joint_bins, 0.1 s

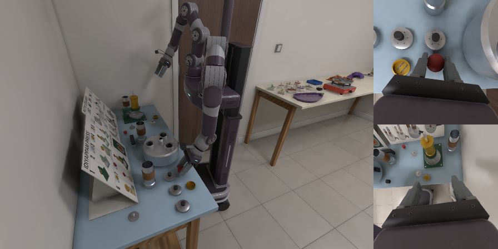R joints 56 -15 41 126 65 36 51, 299 -331 317, 53 16 -83, 27 -96 -1, 75. L joints 71 32 78 78 122 38 -13, 256 402 36, 57 3 -82, 5 -100 -1, 40. Torso joints 782. Base. Camera 376 1037 690, -19 -84 -52, -98 21 2

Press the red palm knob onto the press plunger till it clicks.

128 128 128 128 128 128 128 204 130 113 119 146 112 124 135 77 128 128 128 128
